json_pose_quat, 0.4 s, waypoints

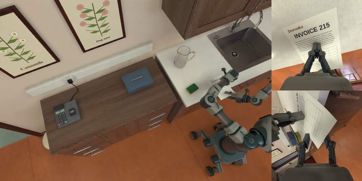R 415 51 14, 66 43 -62, -52 -33 -79, 45. L 526 59 15, 9 -3 -100, -25 -97 1, 0. Base. Camera 132 919 1373, 39 -8 -92, -30 -95 -5
{"right": {"position": [0.415, 0.051, 0.014], "rotation": [0.384, -0.790, 0.431, -0.208], "gripper": 0.045}, "left": {"position": [0.526, 0.059, 0.015], "rotation": [0.010, 0.991, -0.125, 0.046], "gripper": 0.000}, "base": [0.000, 0.000, 0.000]}

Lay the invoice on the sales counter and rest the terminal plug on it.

{"right": {"position": [0.420, 0.051, 0.024], "rotation": [0.381, -0.792, 0.429, -0.207], "gripper": 0.016}, "left": {"position": [0.525, 0.059, 0.012], "rotation": [0.010, 0.991, -0.126, 0.045]}}
